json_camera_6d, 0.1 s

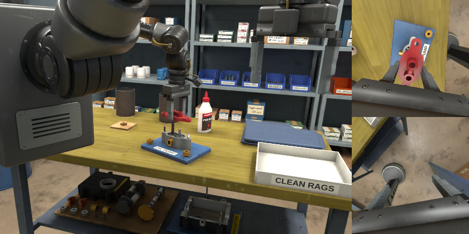R 190 -62 503, -3 96 28, 71 22 -67, 110. L 0 -8 1123, -3 96 27, -63 19 -75, 54. Camera 1422, 3 -96 -28
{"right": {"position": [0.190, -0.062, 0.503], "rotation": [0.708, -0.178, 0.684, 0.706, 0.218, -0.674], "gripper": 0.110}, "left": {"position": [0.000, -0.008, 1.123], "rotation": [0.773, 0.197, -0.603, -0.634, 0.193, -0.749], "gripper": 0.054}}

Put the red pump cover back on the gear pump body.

{"right": {"position": [0.189, -0.063, 0.504], "rotation": [0.708, -0.178, 0.684, 0.706, 0.218, -0.674], "gripper": 0.110}, "left": {"position": [0.003, 0.002, 1.127], "rotation": [0.774, 0.195, -0.603, -0.633, 0.200, -0.748], "gripper": 0.044}}
